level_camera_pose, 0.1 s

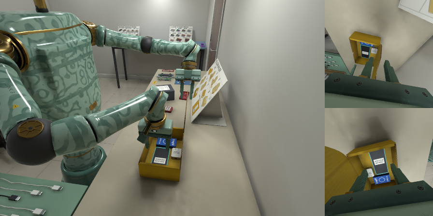R -22 443 471, 3 99 15, -98 0 18, 65. L 106 351 693, -8 89 -45, 99 0 -17, 31. Base. Camera 1416, 0 51 86, 100 1 0
R495611368503599515402500518065 L527588423492589455599500483031 B500500500

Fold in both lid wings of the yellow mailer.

R493606358505596527402500518058
